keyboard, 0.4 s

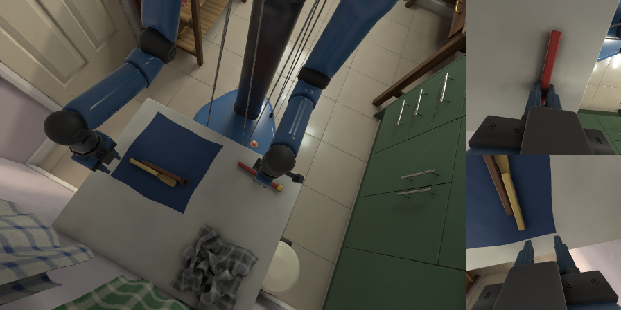R -329 668 173, -4 100 -8, -45 -9 -89, 40. L 161 729 148, 0 100 0, 52 0 85, 13. Base. Camera 1521, 8 95 30, 100 -8 0

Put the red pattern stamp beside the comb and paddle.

L> a29 r38 s4 x13
